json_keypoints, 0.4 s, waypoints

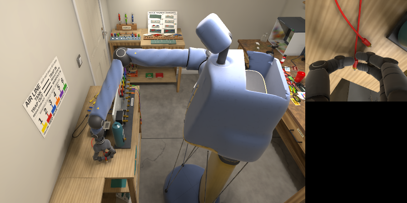R 650 280 881, -7 6 -100, -71 -70 0, 2, tips 0 -15 158, 15 7 160, -15 12 160. Base. Camera 143 859 2076, 21 -70 -69, -96 -28 0
{"arm": {"points": [658.0, 272.2, 1000.0, 658.0, 287.8, 880.5, 642.0, 272.1, 880.5], "thumb": [0.0, -15.3, 158.2], "index": [15.2, 7.1, 160.2], "middle": [-15.2, 12.2, 159.8]}, "base": [0.0, 0.0, 0.000]}

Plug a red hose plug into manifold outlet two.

{"arm": {"points": [658.1, 271.6, 999.9, 657.3, 286.4, 880.4, 643.0, 272.4, 880.4], "thumb": [0.0, -2.9, 150.6], "index": [15.2, -4.6, 153.4], "middle": [-15.2, 1.5, 154.4]}}
